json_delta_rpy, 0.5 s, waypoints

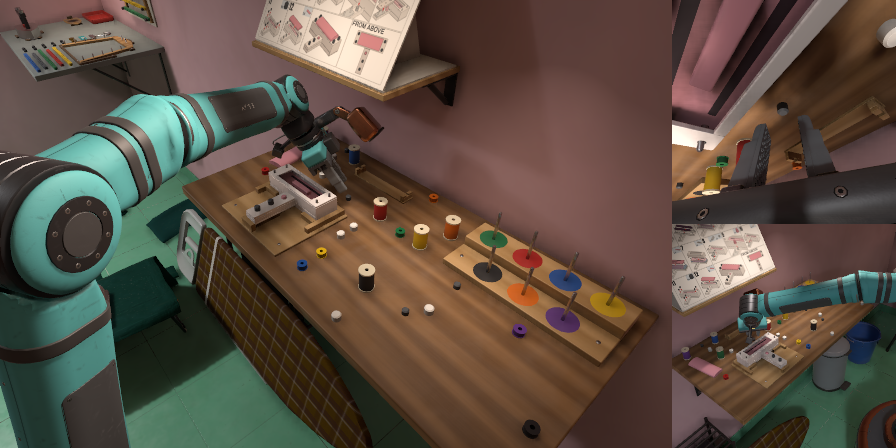R 756 273 48, 36 -34 -87, 68 74 0, 29. Camera 214 -334 588, 51 59 -63, 74 -67 -3

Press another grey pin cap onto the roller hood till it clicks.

{"arm": {"position": {"x": 8.6, "y": -7.8, "z": -21.0}, "rotation": {"roll": 0.1, "pitch": -0.2, "yaw": 0.1}}}
